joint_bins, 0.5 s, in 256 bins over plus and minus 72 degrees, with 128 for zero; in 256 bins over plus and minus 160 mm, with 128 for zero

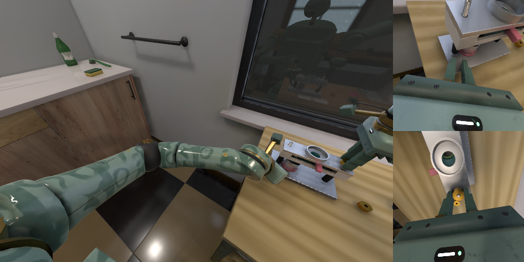R joints 138 42 -131 89 142 -88 162, 575 -293 122, 0 2 -100, 98 -21 0, 25. L joints 74 8 -77 99 44 -74 -110, 561 -134 31, 59 -53 -61, -66 -75 1, 14. Torso joints 197. Base. Camera 208 30 437, 69 28 -66, 37 -93 0

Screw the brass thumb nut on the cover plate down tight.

123 131 136 129 124 123 100 87 128 128 128 128 128 128 128 32 128 128 128 128
